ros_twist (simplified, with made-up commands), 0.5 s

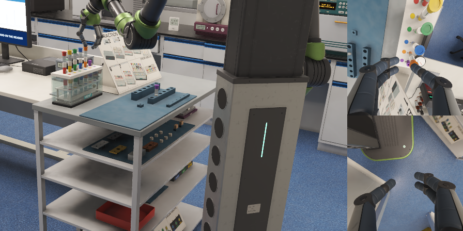R 151 -224 713, 0 0 -100, 100 0 0, 39, tips 0 -29 145, 12 28 147, -12 28 147. L 657 405 1101, 1 1 -100, 55 83 2, 24, tips 0 20 144, 12 -21 147, -12 -21 147. Base. Camera -1176 649 1435, 89 -32 -33, -31 -95 7

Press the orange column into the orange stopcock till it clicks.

right_twist: {linear: {x: 0.001, y: 0.001, z: 0.000}, angular: {x: 0.00, y: 0.00, z: 0.00}}
right_gripper: {position: 0.040}
right_thumb: {thumb_x: 0.000, thumb_y: 0.000, thumb_z: 0.000}
right_index: {index_x: 0.000, index_y: 0.000, index_z: 0.000}
right_middle: {middle_x: 0.000, middle_y: 0.000, middle_z: 0.000}
left_twist: {linear: {x: -0.029, y: -0.078, z: 0.041}, angular: {x: 0.00, y: 0.00, z: 0.00}}
left_gripper: {position: 0.029}
left_thumb: {thumb_x: 0.000, thumb_y: -0.001, thumb_z: 0.001}
left_index: {index_x: 0.000, index_y: 0.000, index_z: 0.000}
left_middle: {middle_x: 0.000, middle_y: 0.000, middle_z: 0.000}
cmd_vel: {linear: {x: 0.000, y: 0.000}, angular: {z: 0.000}}
